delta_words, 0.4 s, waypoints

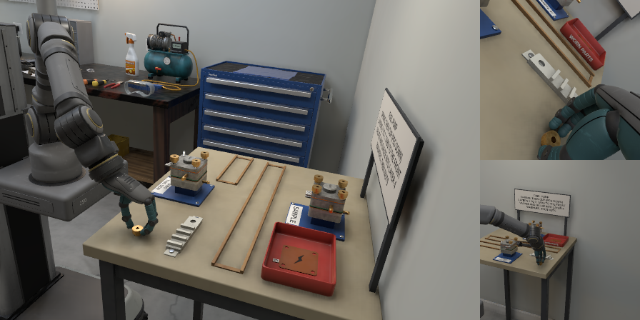R -165 401 569, 0 100 0, 96 0 -27, 21, tips 13 22 104, 18 56 105, 3 56 105. Base. Camera 420, 4 39 92, 100 -9 0

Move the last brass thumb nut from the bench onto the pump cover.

R down 2 close 12t500506500i500492500m500494500 B500500500
